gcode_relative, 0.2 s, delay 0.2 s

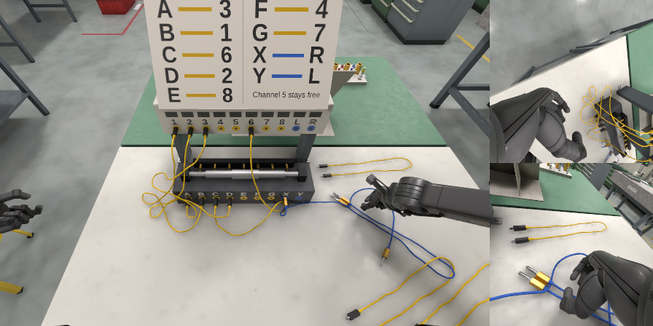R 449 -364 44, -1 37 -93, 69 -67 -27, 7, tips 14 26 91, 15 53 91, 5 37 62, -8 34 56, -18 33 50. L 357 441 239, 36 -92 -16, 0 -18 98, 23, tips 14 -15 91, 14 -64 92, 6 -37 62, -8 -34 55, -18 -33 50. Base. Head 0 53. Camera 127 0 677, 61 0 -80, 0 -100 0

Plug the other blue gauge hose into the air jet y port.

T1 G91 G1 X4.5 Y4.9 Z-3.4 A-1.3 B-0.5 C2.0 S5.0
T1 M100 (thumb) 0.1 0.1 1.0
T1 M100 (index) 0.1 2.2 1.2
T2 G91 G1 X0.0 Y0.0 Z0.0 A0.0 B0.0 C0.0 S23.7
